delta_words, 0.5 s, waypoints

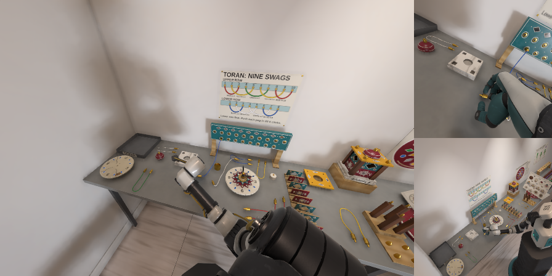R -84 624 534, -25 97 8, 27 -1 96, 11, tips 17 28 106, 18 66 108, 6 43 74, -10 40 66, -21 39 60. Base. Head -45 35. Camera 717, 0 58 82, 100 0 0

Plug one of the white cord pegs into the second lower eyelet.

R right 77 down 36 near 13 tipaway 6 cw 41 tipleft 8t500500500i500500500m500500500r500500499l500500500 B500500500
